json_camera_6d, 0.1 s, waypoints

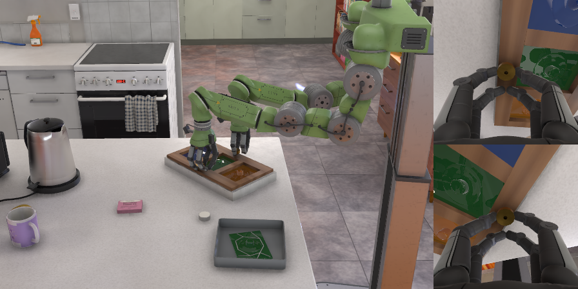R 91 23 1996, 2 91 42, 27 -41 87, 24, tips 18 -20 146, 18 20 146, -18 6 141, -18 -6 141. L -46 78 1879, 2 91 42, 68 -32 66, 25, tips 19 21 146, 18 -20 146, -18 -8 142, -18 9 142. Base. Camera 918, -1 -91 -42
{"right": {"position": [0.091, 0.023, 1.996], "rotation": [-0.964, -0.098, 0.249, 0.267, -0.407, 0.874], "gripper": 0.024, "thumb": [0.018, -0.020, 0.146], "index": [0.018, 0.020, 0.146], "middle": [-0.018, 0.006, 0.141], "ring": [-0.018, -0.006, 0.141]}, "left": {"position": [-0.046, 0.078, 1.879], "rotation": [-0.731, -0.271, 0.626, 0.682, -0.315, 0.660], "gripper": 0.025, "thumb": [0.019, 0.021, 0.146], "index": [0.018, -0.020, 0.146], "middle": [-0.018, -0.008, 0.142], "ring": [-0.018, 0.009, 0.142]}, "base": [0.000, 0.000, 0.000]}

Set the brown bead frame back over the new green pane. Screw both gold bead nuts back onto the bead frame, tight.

{"right": {"position": [0.082, 0.027, 1.987], "rotation": [-0.547, -0.343, 0.764, 0.837, -0.243, 0.491], "gripper": 0.009, "thumb": [0.018, 0.001, 0.137], "index": [0.018, -0.010, 0.132], "middle": [-0.018, -0.008, 0.134], "ring": [-0.018, 0.008, 0.134]}, "left": {"position": [-0.058, 0.080, 1.874], "rotation": [-0.096, -0.414, 0.905, 0.995, -0.051, 0.082], "gripper": 0.009, "thumb": [0.018, -0.001, 0.137], "index": [0.018, 0.011, 0.132], "middle": [-0.018, 0.010, 0.134], "ring": [-0.018, -0.008, 0.134]}, "base": [0.000, 0.000, 0.000]}
